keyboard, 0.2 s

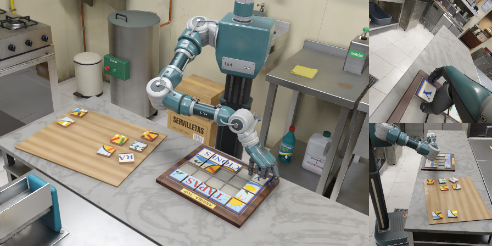R 326 866 1088, 0 100 0, 82 0 -58, 64, tips 15 8 124, 24 86 125, 6 87 126, -10 40 66, -21 39 59. Base. Camera 897, 3 52 85, 100 -6 0

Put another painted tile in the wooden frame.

> a5 r13 w3 x1 middle 0 -1 0
